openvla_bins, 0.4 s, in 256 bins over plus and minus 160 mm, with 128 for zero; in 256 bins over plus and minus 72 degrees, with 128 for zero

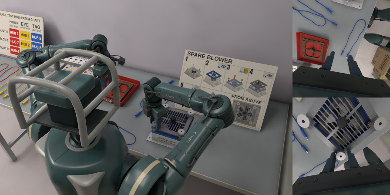R 39 114 1170, 7 74 66, 56 52 -64, 35. L -172 -60 1212, 8 74 66, -44 62 -65, 42. Base. Camera 968, -7 -75 -66

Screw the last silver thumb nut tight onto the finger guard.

128 128 128 123 69 75 81 128 128 128 128 128 128 97 128 128 128
